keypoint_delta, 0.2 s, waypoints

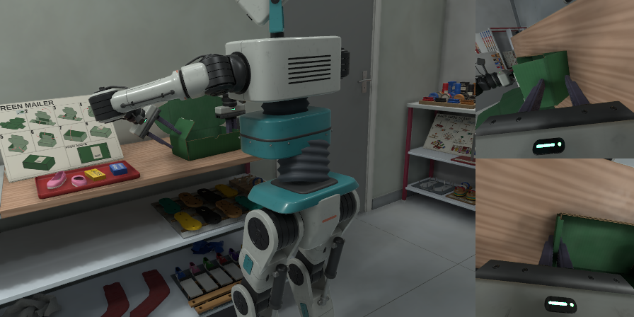R -44 385 1590, 1 100 1, -82 1 -57, 9. L -274 318 1431, 62 64 46, -55 77 -33, 54. Base. Camera 1253, -2 28 96, 100 6 0

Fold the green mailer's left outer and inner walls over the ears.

R498502499500500499508500504 L517493512505490504489515494 B500500500
